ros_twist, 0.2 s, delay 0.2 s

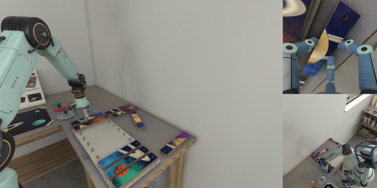R 437 152 20, -1 -2 -100, 41 91 -2, 43, tips 0 -36 146, 21 15 145, -22 16 145. Base. Camera -109 -495 485, 85 38 -37, 41 -91 -1

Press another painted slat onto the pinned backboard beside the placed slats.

twist: {linear: {x: -0.043, y: -0.130, z: 0.116}, angular: {x: 0.03, y: -0.03, z: -1.17}}
gripper: {position: 0.028}
thumb: {thumb_x: 0.000, thumb_y: 0.000, thumb_z: 0.000}
index: {index_x: 0.000, index_y: 0.000, index_z: 0.000}
middle: {middle_x: -0.003, middle_y: -0.007, middle_z: 0.002}
cmd_vel: {linear: {x: 0.000, y: 0.000}, angular: {z: 0.00}}
